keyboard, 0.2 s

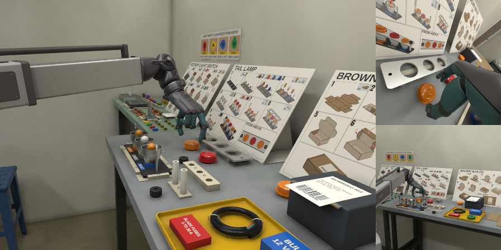R 18 230 857, 0 100 1, 80 0 -60, 66, tips 15 7 122, 23 88 123, 6 88 123, -9 31 78, -19 32 70. Base. Camera 282, 1 23 97, 100 -3 0

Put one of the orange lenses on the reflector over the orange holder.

> d3 f1 w3 e1 x1
